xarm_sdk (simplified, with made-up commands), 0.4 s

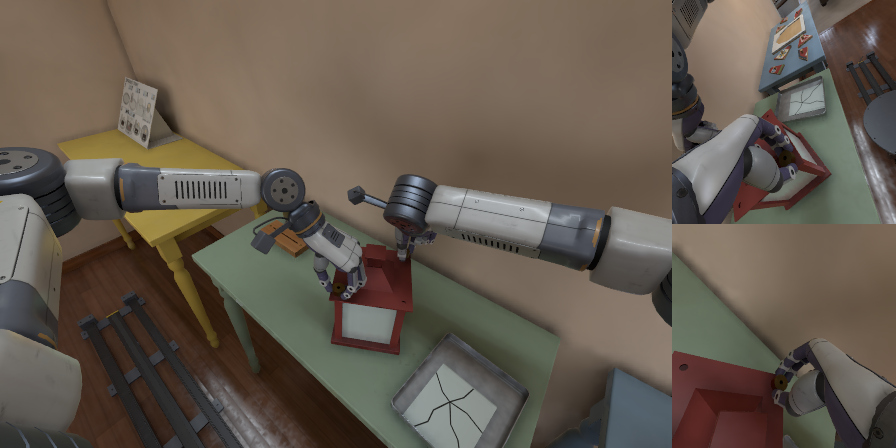R 615 56 968, 0 0 -100, 99 -13 0, 16, tips 14 31 124, 23 62 125, 6 60 125, -10 43 56, -22 42 51. L 467 158 966, 0 0 -100, -4 100 0, 16, tips 17 -31 124, 24 -62 125, 6 -63 125, -10 -40 63, -21 -39 57. Base. Camera 130 31 1412, 73 28 -62, 36 -93 0
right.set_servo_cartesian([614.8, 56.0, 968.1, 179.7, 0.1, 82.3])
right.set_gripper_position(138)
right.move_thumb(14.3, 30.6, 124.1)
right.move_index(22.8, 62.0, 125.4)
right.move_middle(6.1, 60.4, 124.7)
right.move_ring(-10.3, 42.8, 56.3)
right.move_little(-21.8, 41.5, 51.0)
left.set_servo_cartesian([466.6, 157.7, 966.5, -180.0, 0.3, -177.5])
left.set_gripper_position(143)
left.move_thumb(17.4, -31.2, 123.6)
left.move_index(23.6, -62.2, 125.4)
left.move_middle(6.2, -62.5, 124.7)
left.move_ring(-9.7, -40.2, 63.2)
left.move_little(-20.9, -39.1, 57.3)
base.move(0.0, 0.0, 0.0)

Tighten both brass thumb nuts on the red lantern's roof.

right.set_servo_cartesian([615.9, 57.0, 968.5, 180.0, 0.1, 82.1])
right.set_gripper_position(5)
right.move_thumb(25.0, 51.2, 117.0)
right.move_index(21.0, 50.9, 121.5)
right.move_middle(5.7, 54.8, 122.1)
right.move_ring(-10.4, 43.1, 56.1)
right.move_little(-21.4, 41.5, 51.0)
left.set_servo_cartesian([466.7, 157.2, 966.5, -180.0, 0.3, -187.1])
left.set_gripper_position(4)
left.move_thumb(15.9, -53.7, 115.7)
left.move_index(21.7, -49.7, 121.3)
left.move_middle(6.2, -52.7, 121.3)
left.move_ring(-9.6, -40.2, 58.6)
left.move_little(-20.2, -40.1, 54.6)
base.move(0.0, 0.2, 0.0)
